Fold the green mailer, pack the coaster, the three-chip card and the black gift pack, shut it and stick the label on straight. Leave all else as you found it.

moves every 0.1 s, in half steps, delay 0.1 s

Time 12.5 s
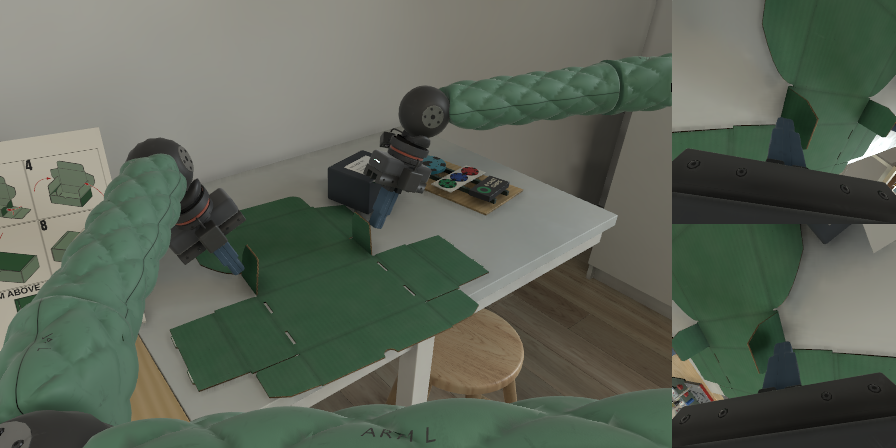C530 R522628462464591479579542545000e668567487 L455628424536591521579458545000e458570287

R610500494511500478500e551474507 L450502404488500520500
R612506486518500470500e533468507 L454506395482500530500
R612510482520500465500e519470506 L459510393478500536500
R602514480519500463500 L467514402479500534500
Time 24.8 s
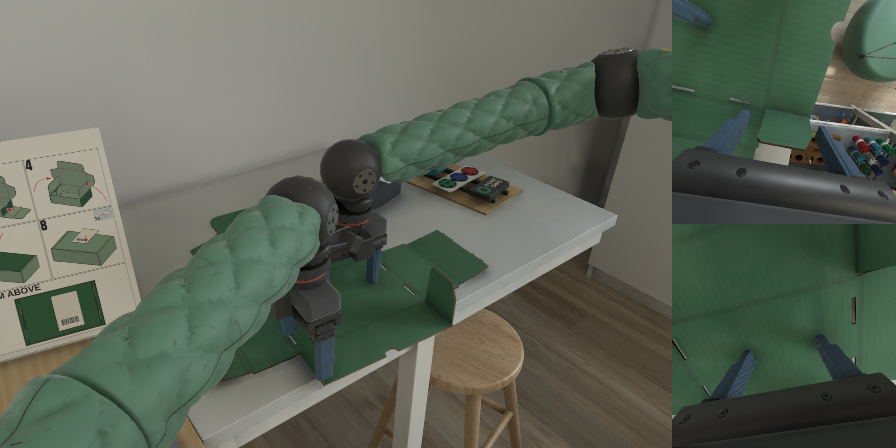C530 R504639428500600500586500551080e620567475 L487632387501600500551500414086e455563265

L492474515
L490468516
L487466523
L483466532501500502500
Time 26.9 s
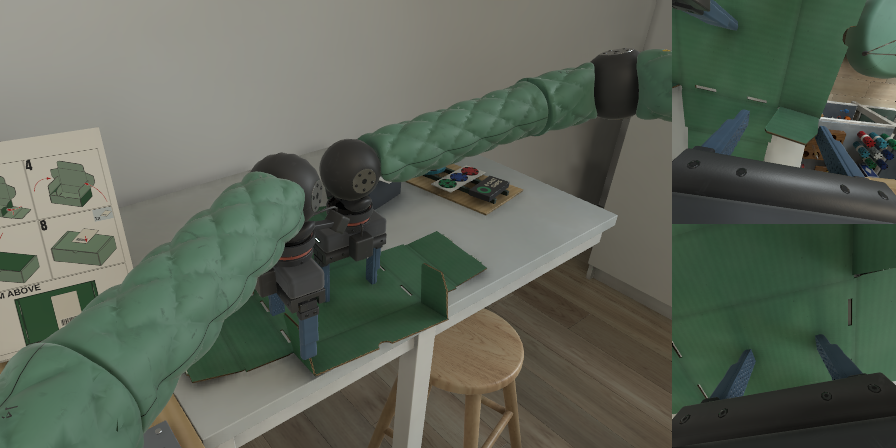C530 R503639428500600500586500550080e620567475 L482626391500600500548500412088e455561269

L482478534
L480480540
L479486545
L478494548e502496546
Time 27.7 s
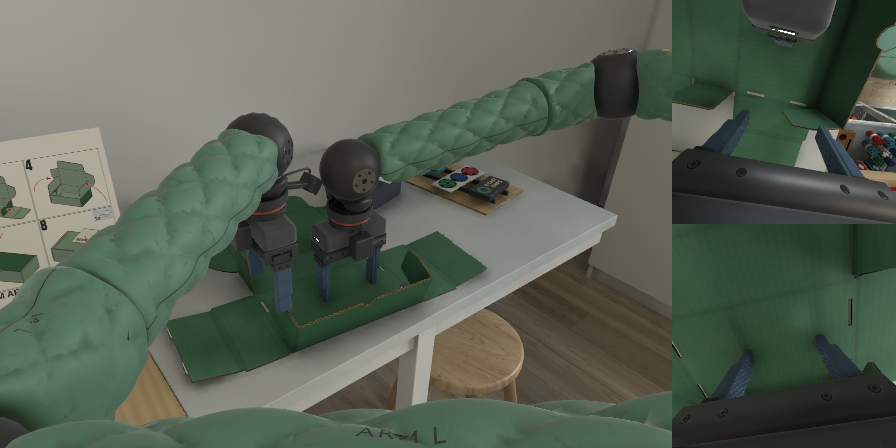C530 R503639428500600500586500550080e620567475 L473622409500600500548500412087e455559284

L493508517501500502500
L497510511
R504510498 L501514506
R503490496 L502512504
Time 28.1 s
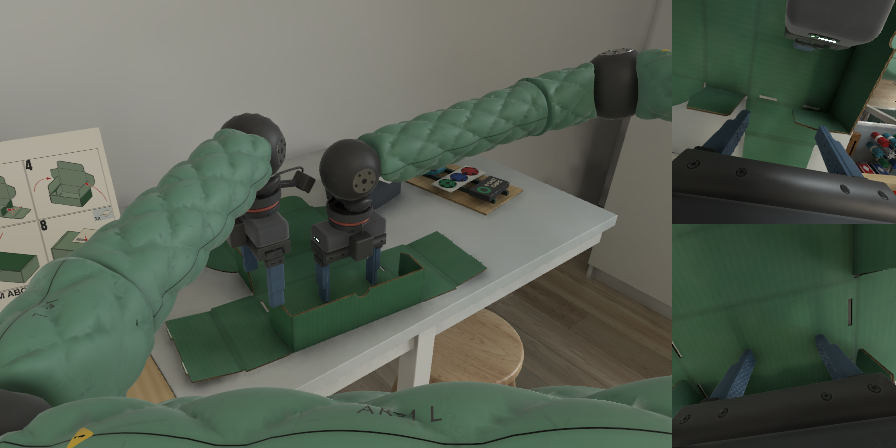C530 R503639428500600500586500550080e620567475 L471623411500600500548500412086e455560286

R503462494
R504424491
R510404481e492458506
R524414456500502500500e491462505
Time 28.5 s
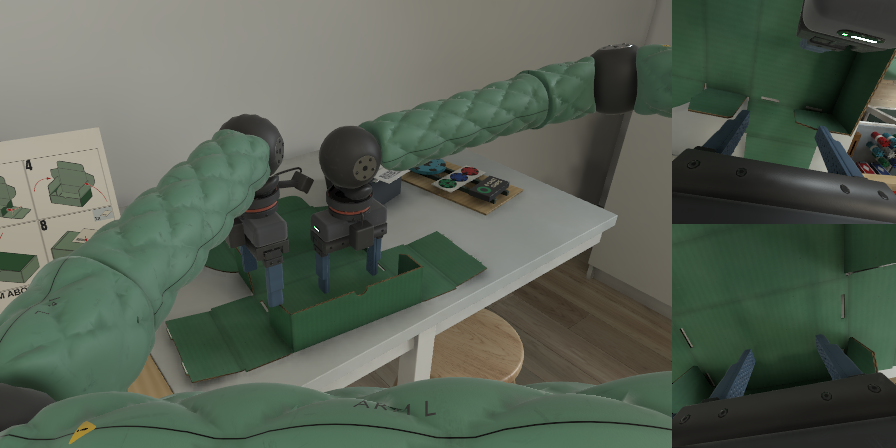C530 R504628427500600500586500550080e620561477 L471624412501600499548499412086e455560287

R536438431e494482501
R539468428499502498500e491500496
R536490436499504498500e493510495
R523512463
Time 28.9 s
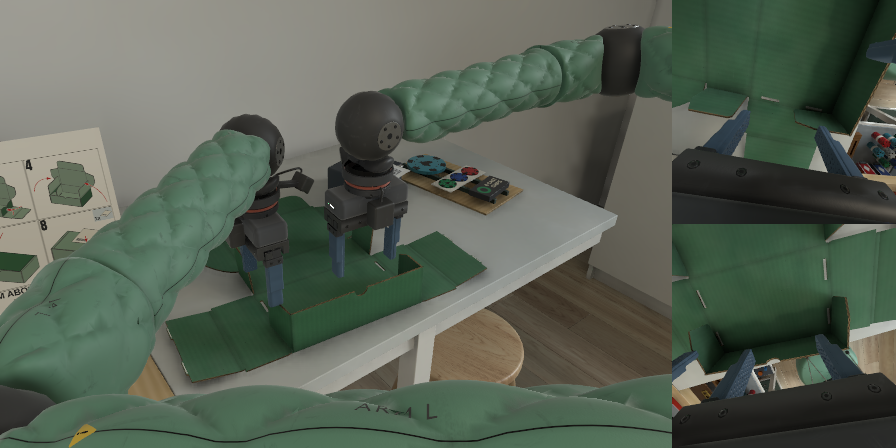C530 R512617411500600500587500548080e619558477 L471624412500600499548499412086e455560287

R510522488
R504520498
R502514499
R502510499
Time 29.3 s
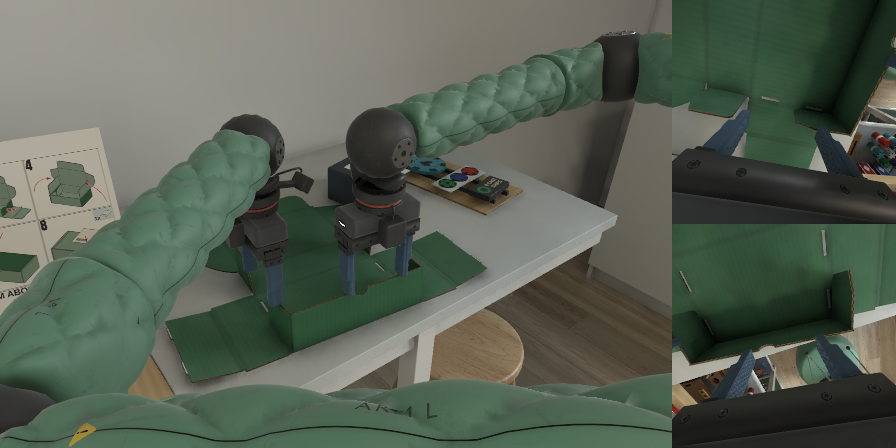C530 R513622409501600500588500548080e619561476 L471624412500600499548499412086e455560287

R503510501
R501514502
R500518504 L504504498
R498518505 L498486496
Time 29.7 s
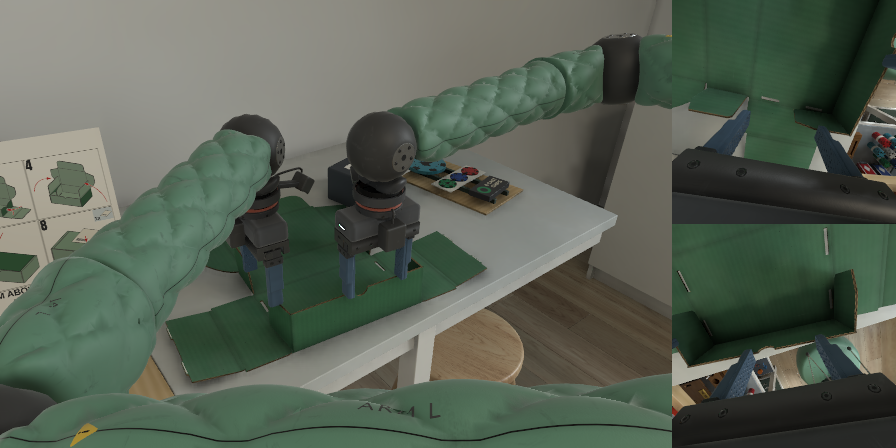C530 R512622409500600500588500548080e619561476 L471624412500600500548500412085e456560287

L484470499
L451480519
R502518504 L427506541e506500546
L431536559e513514563
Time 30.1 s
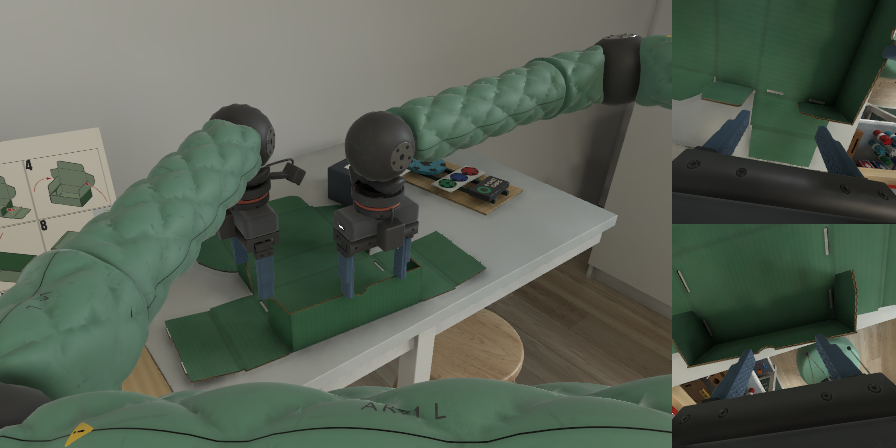C530 R512622410500600500588500548080e619562476 L464621414500600500548500412086e456558290

L449552565e519524574
L472550553
L482534539
L492516520
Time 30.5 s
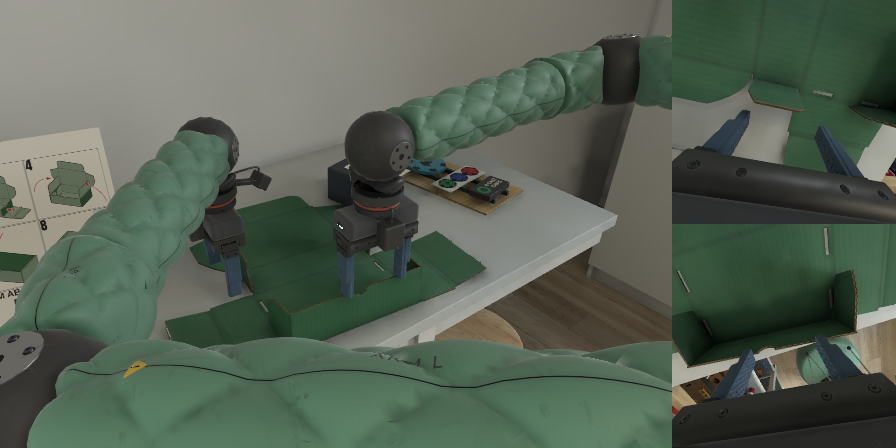C530 R512622410500600499588500548080e619561476 L453631426500600500548500412086e459562301

hold
hold
hold
hold
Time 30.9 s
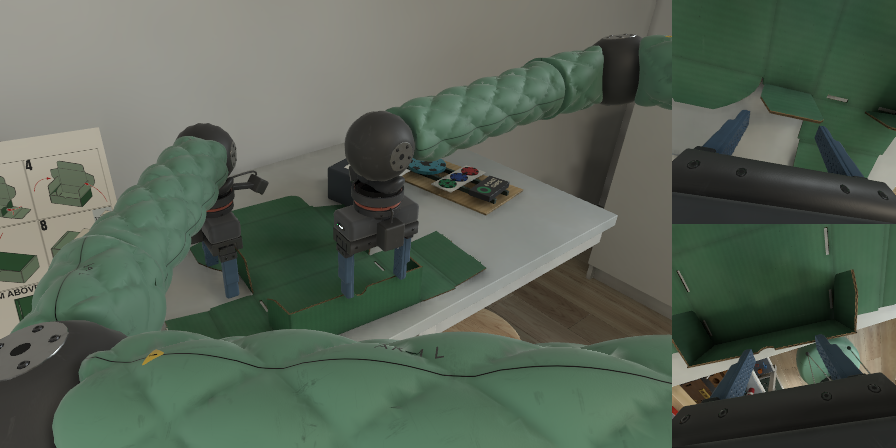C530 R512622410500600499588500548080e619561476 L452633428500600500548500412086e459563302

hold
hold
L503498501
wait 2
L520500512
L537502523
L539502518
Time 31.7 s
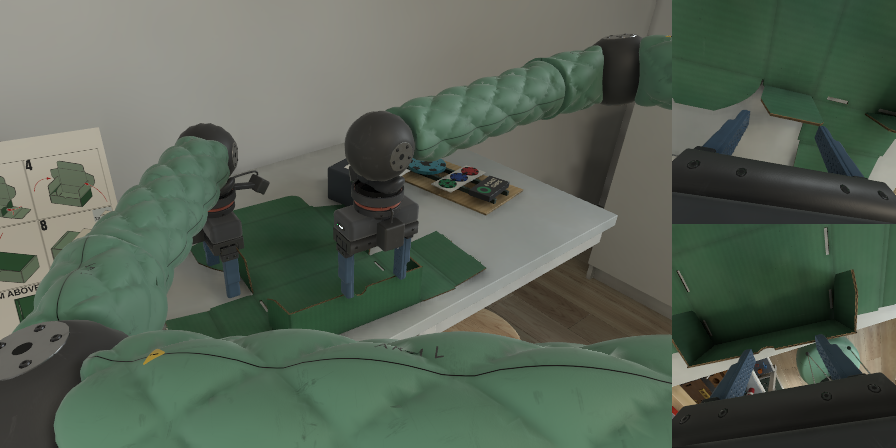C530 R512622410500600500588500548080e619561476 L455633430500600500548500412086e460564305

L529500503
L521494493
L514486488
L509476486
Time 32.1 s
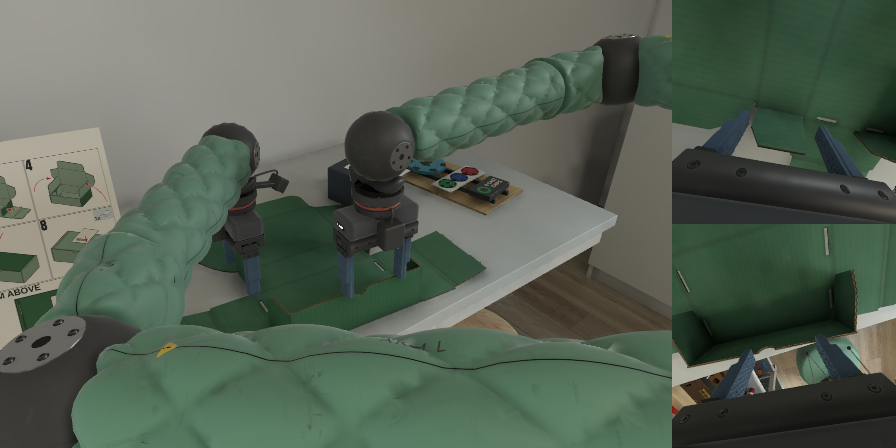C530 R512622410500600499588500548080e619561476 L461633430500600500548500412086e460564304

L508470485
L514468479
L517468473e493484488
L520472465e493488483
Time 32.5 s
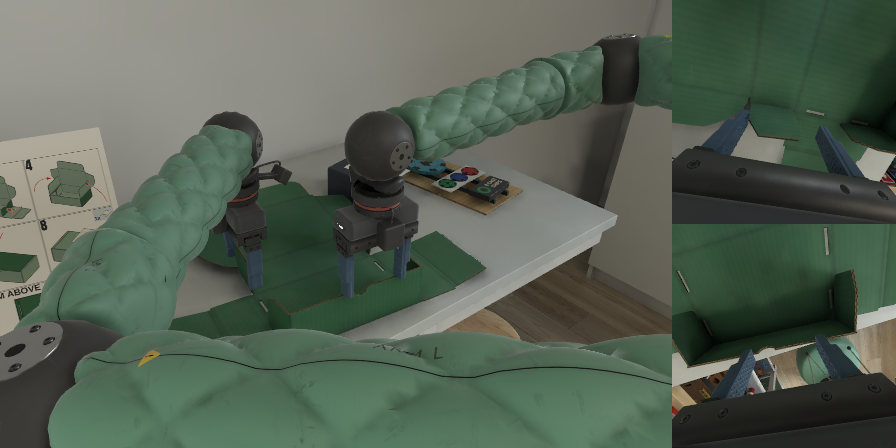C530 R512622410500600499588500548080e619561476 L462627427499600501548501412089e458560300

L522476459
L527484456
L527490456
L529498456
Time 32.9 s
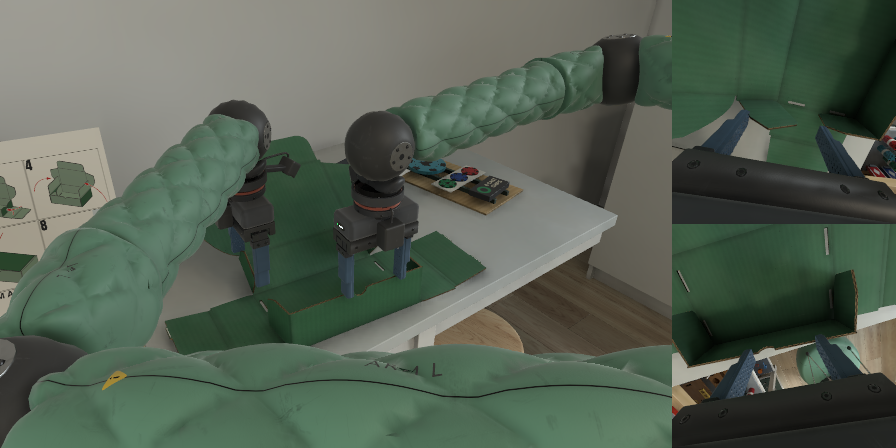C530 R512622410500600500588500548080e619561476 L467621418499600502548502412088e456559292

L526506455
L524510460
L519512467
L514512479
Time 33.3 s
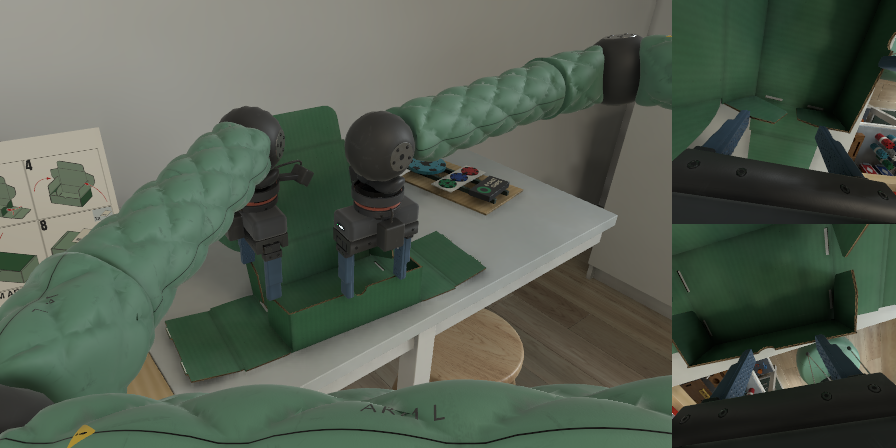C530 R512622410500600500588500548080e619561476 L472622410499600502548502412087e455560284

L510512485
L507518492
R503514505 L504522498
R506496508 Le503508514
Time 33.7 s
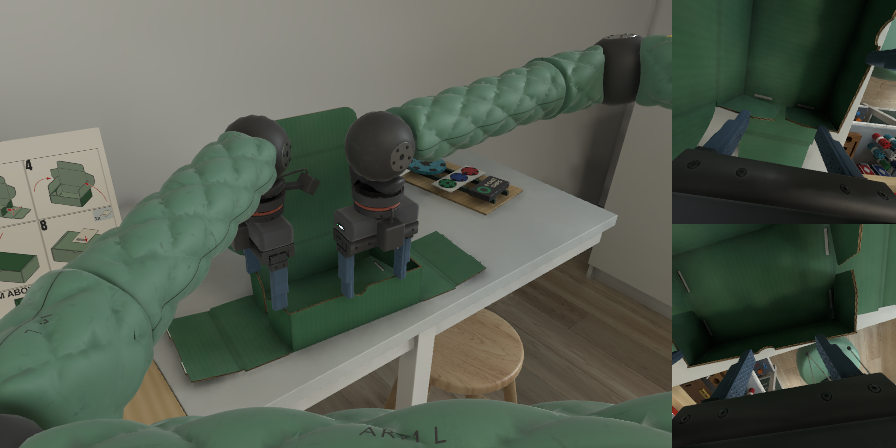C530 R512622410500600500588500548080e619562476 L473623409499600502548502412085e455560283

R513474516 L502520499
R532462535
R554464555e561476529
R571480571e583482533
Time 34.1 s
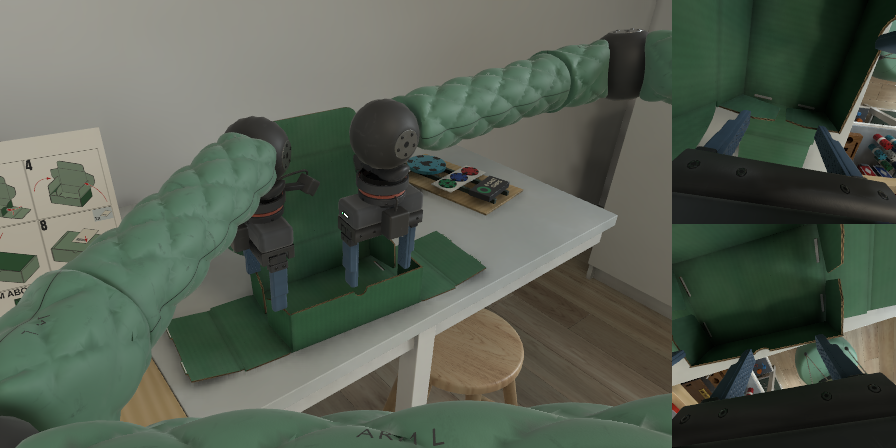C530 R517617415500600500588500548080e628557481 L473623409499600502548503412085e455560283

R579492578e593492530
R581500582e601494528
R579500581
R583504581
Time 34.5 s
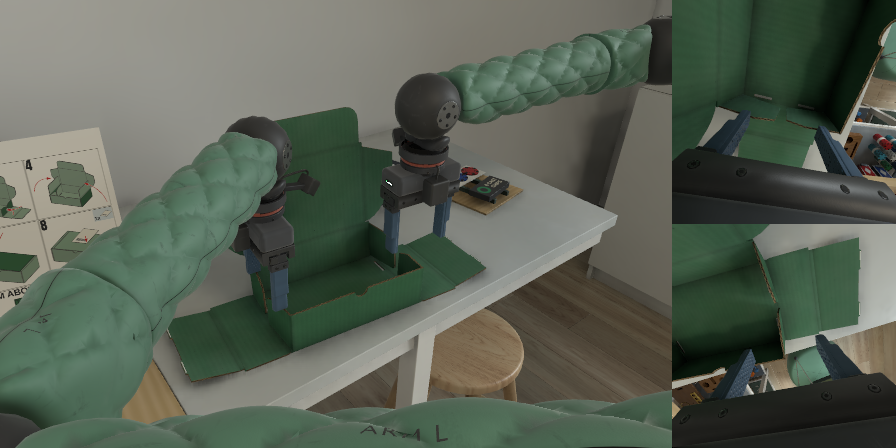C530 R536616435500600500587500548080e650555487 L473623409499600502548503413085e455560283

R585514580
R583526572e597502508
R582534565e592502503
R583540563e592506499
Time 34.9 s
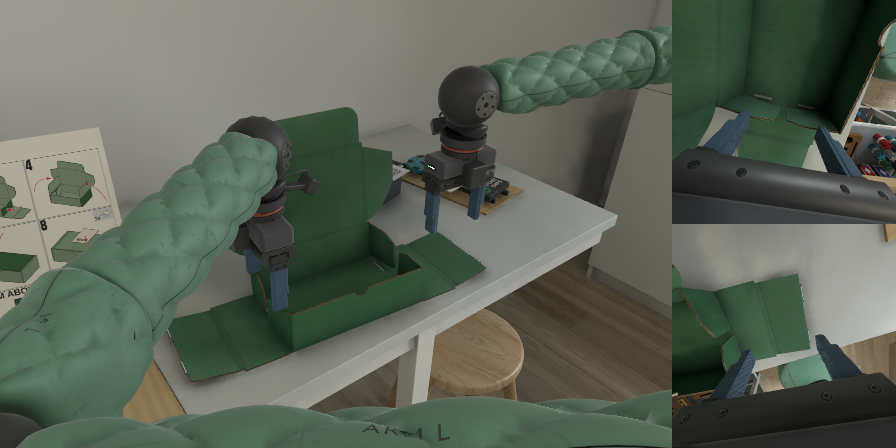C530 R554621451500600500588500548080e674555489 L473623409499600502548503413085e455560283

R579546556e583512495
R561552543e560516493
R537556528e533522494
R515554510e507522496
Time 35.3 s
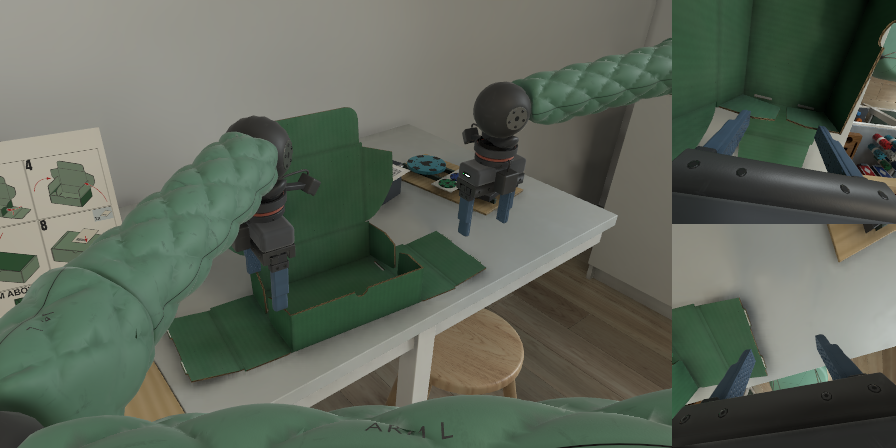C530 R567631461500600500588500548080e689558488 L473623409498600502548502413086e455560283

R503546501e492520497
R498522496
R498506496
R499498498
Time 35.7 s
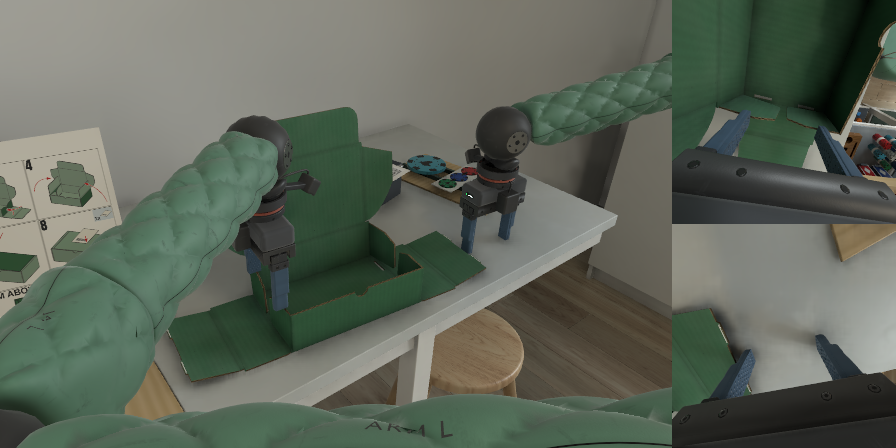C530 R568639461500600500588500548080e689560487 L473623409499600502548502413085e455560283

hold
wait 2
R499498498
R496498497
hold
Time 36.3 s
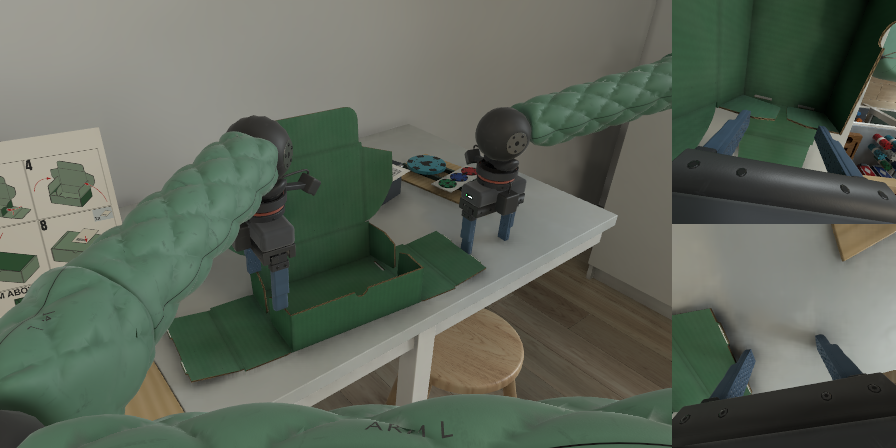C530 R568639461500600500588500548080e689560488 L473623409499600502548503413085e455560283

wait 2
R500498500500500500480 L502520499
R499498498
R493498495 L502520499
R486496491
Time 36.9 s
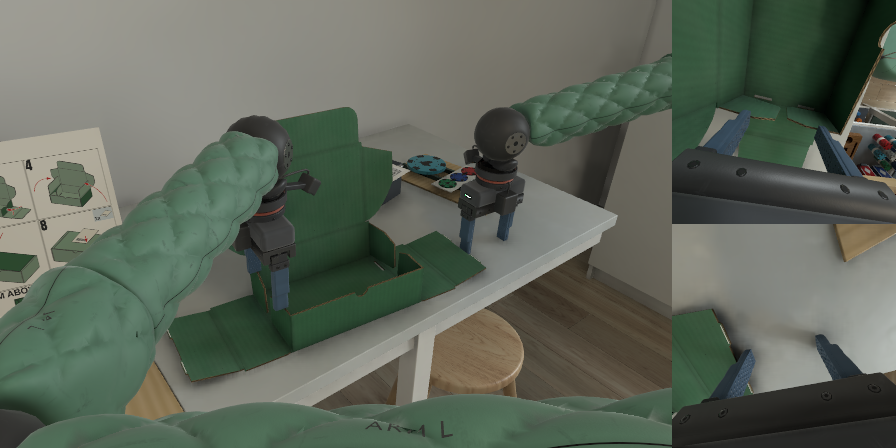C530 R567639461500600500588500548062e688560488 L473623409499600502548502413085e455560283

R484496490 L502520499
R483494489499500503500
R482490487490500519500
R480484488481500537500
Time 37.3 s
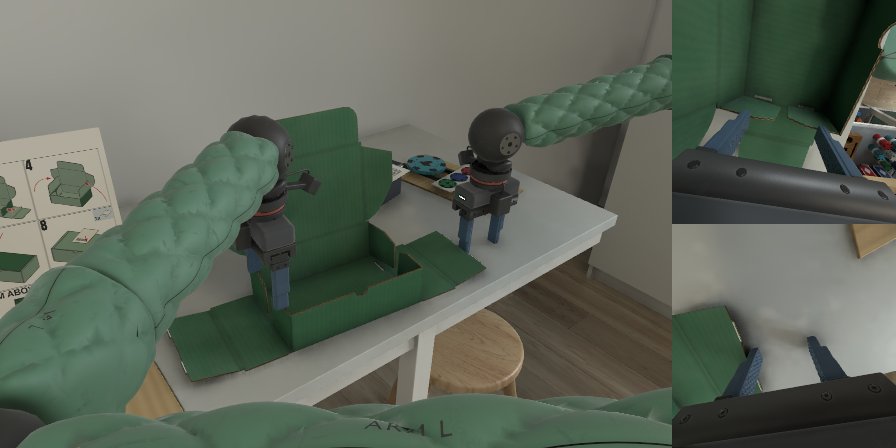C530 R563639459498600498587503548060e688562487 L473622409499600502548503412085e455560283

R479480486476500544500
R472476481473500548500e559516487
R463474477473500548500e550518487
R456474473473500548500e540526486
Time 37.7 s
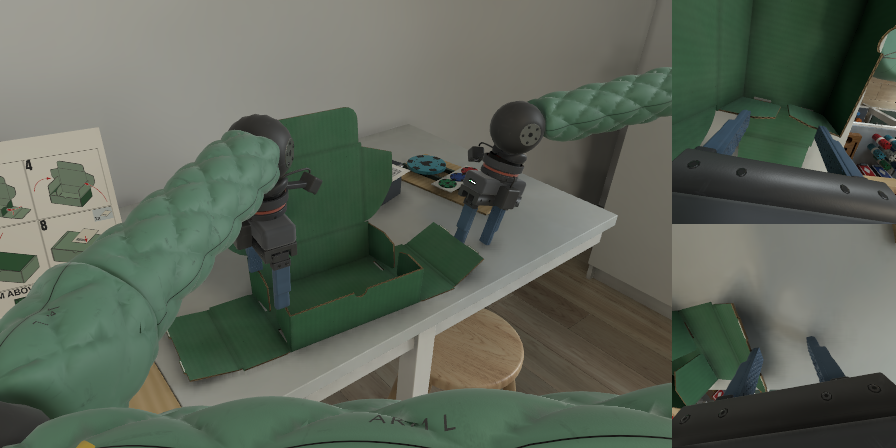C530 R557634456461590478579544543060e702564485 L474622409499600501548502412086e455560284

R454476472472500551500e530532484
R452480473473500548500
R448486471480500535500
R441492465488500524500
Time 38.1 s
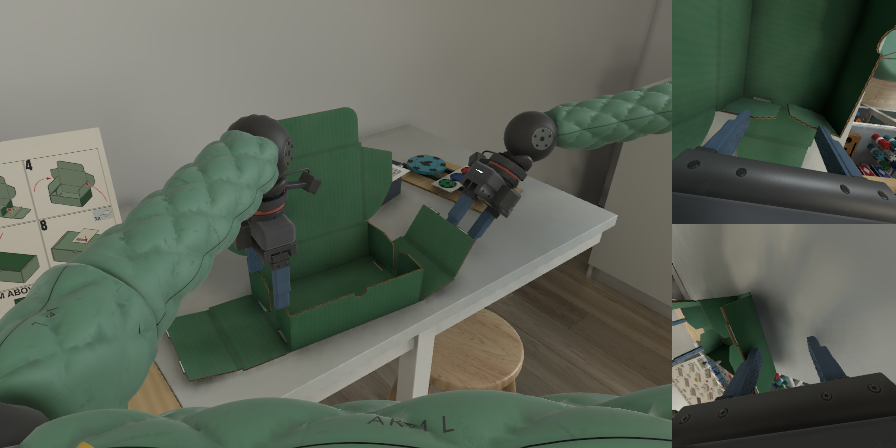C530 R549630451437569465561572533060e706571482 L473623409499600501548502412086e455560284

R434498460490500519500
R433500458491500514500
R434484460498500505500
R443468464505500493500e424492515
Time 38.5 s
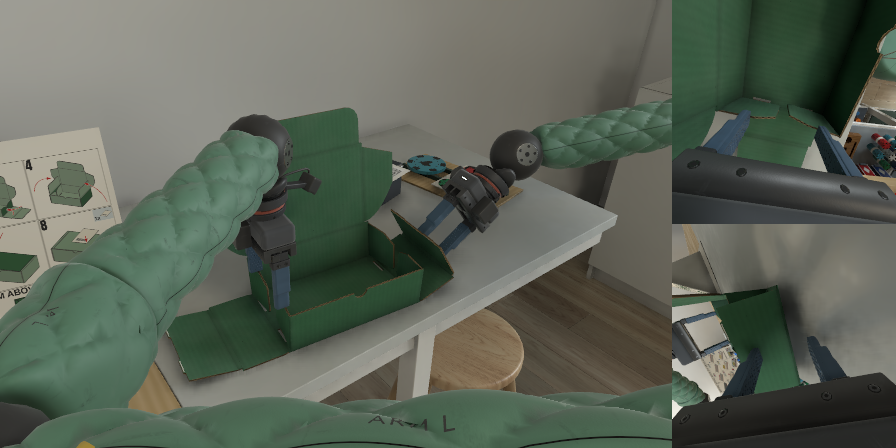C530 R535629444429558461551581528060e696578482 L473623409499600501548501412085e455560284

R447460467511502483500
R448464471517504477500
R449478472526506468500
R453492480535510463500
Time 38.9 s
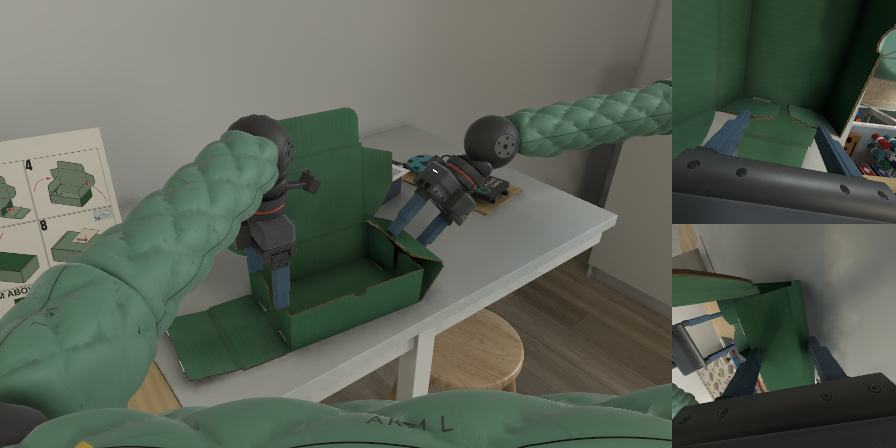C530 R522621437439574471565567536061e677572486 L473623409499600501548501412085e455560284

R467506493541514467500
R482518505545516474500e405470500
R492522511549516477500e410470497
R496520514550514478500
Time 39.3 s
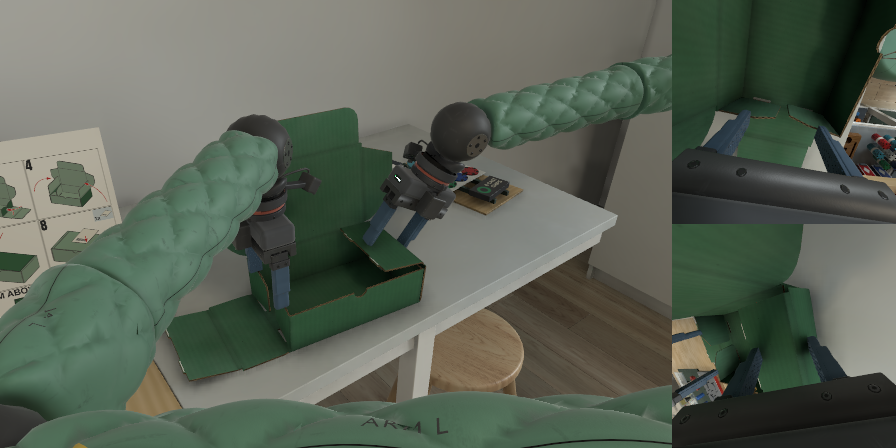C530 R517624437455589504581538545061e656564486 L473623409499600501548502412085e455560284

R499520514550510478500
R502518517552508479500
R506516520550506483500e424484484
R508514519544504486500e439486487
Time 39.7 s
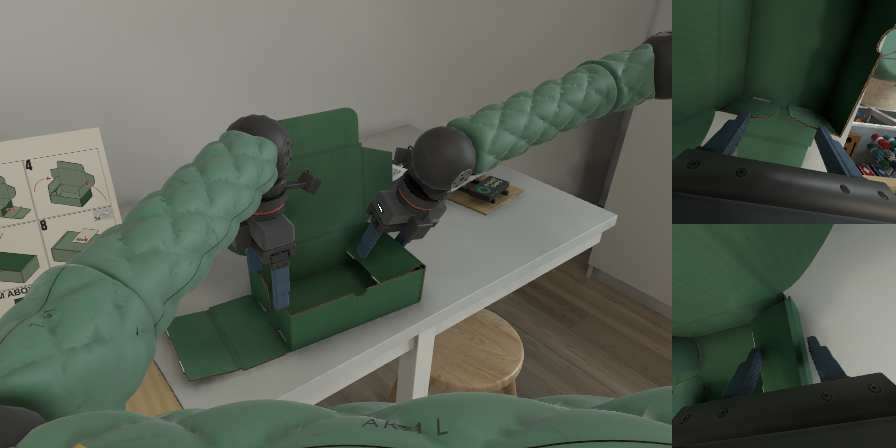C530 R516628440467588536587512549061e639560484 L473623409500600501548501412085e455560284

R508510511528502492500e464492492
R505502504510502497500e484502495
hold
R504500503
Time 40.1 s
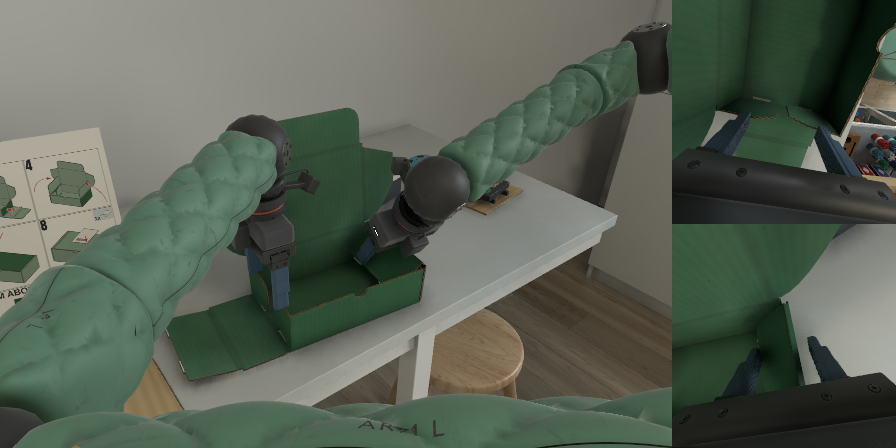C530 R517630442472582550588500548061e635559483 L473623409500600501548501412085e455560284

R504500503500500500460 L501520497498500501475
R506500503500500500460
R512500505500500500460
R514500506500500500474
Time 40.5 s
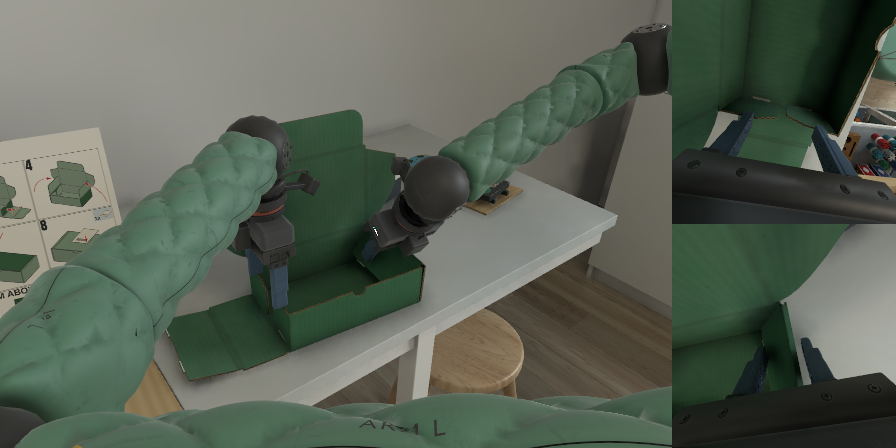C530 R518630443472582550588500548017e637559483 L473623409500600500548500412060e455560284

R510500502500500500500
R507502501
R507502501
R507504501
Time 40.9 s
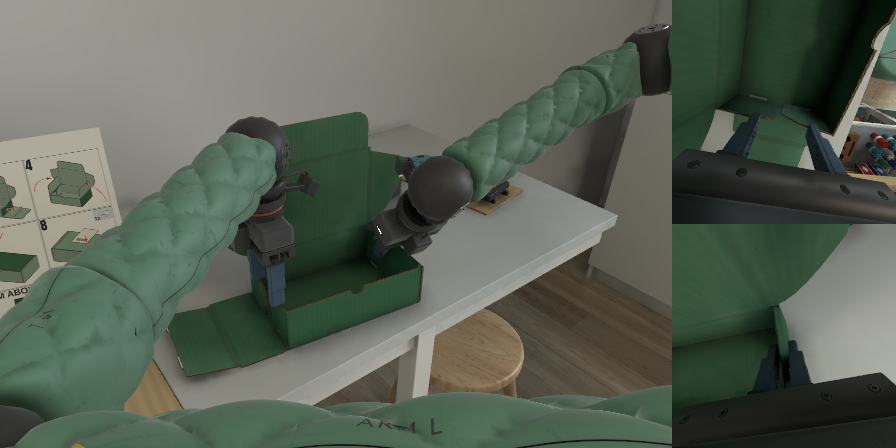C530 R519630443472582550588501548013e637560483 L473623409500600500548500412060e455560284

R507506501
R507518501
R506532499500500496492
R504540500e490518494
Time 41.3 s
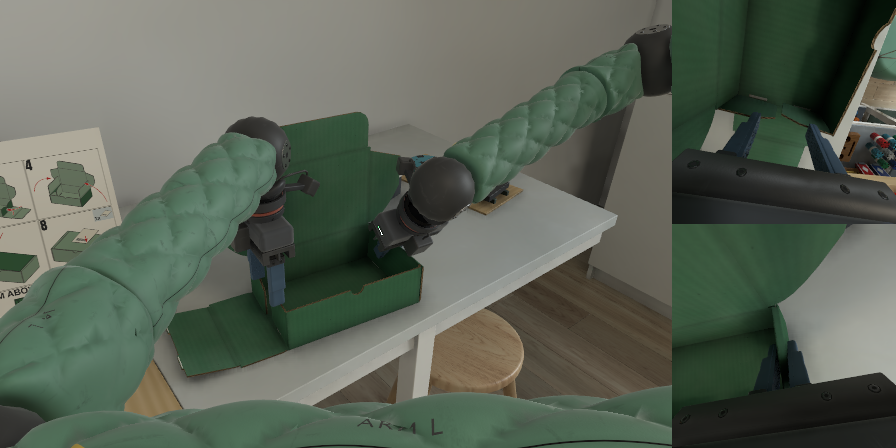C530 R519631443471581551588501548011e637561483 L473623409500600500548500412060e455560284

R503538501497498499504e492518493
R502540499e497520495
R502536499 L502512499
R500534500497496499500 L502490495
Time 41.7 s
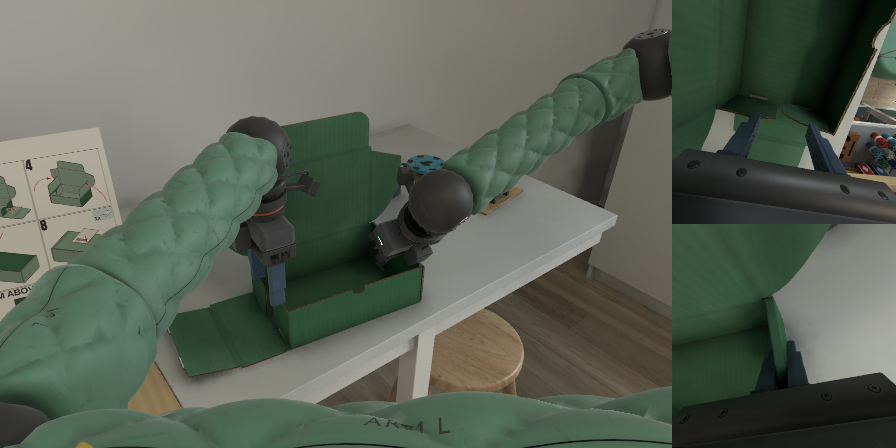C530 R520635443473582551588500547009e637562483 L473623409500600500548500412060e455560284

R501536502 L496466488500496500500
R502538504 L474462473500474500500
R503540505 L454476459500448500500e495488460
R500540504 L438492451500432500500
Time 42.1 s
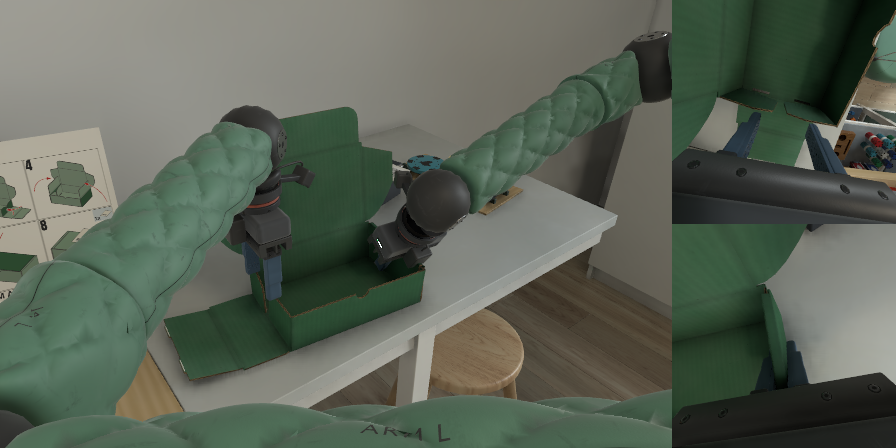C530 R519637443474584548588500548009e637563483 L469618404500600500560500420060e454557278

L431502450500426500500
R501538506 L429512456500424500500
L431518464500426500500
L430522469498424501500
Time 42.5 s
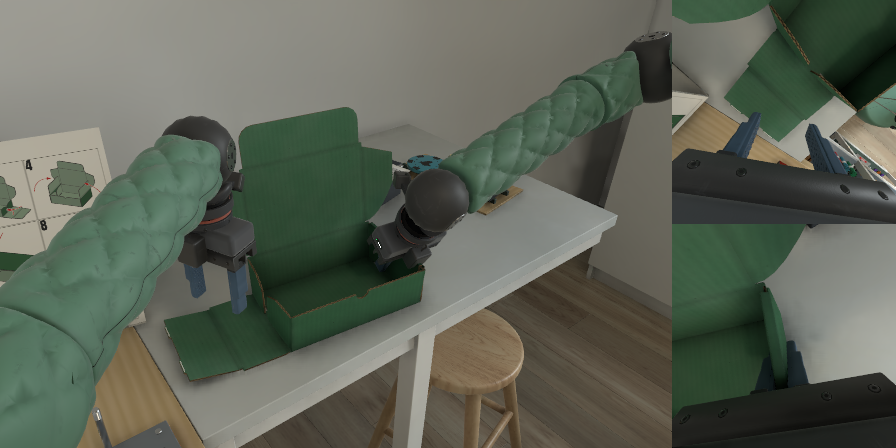C530 R519637443474585547588500548009e637563483 L452620393500600500596500472060e454559267

L432524475498426501500e502508490
L432528477500424500500e502508490
L433530481501426502500
L446542483499438503500
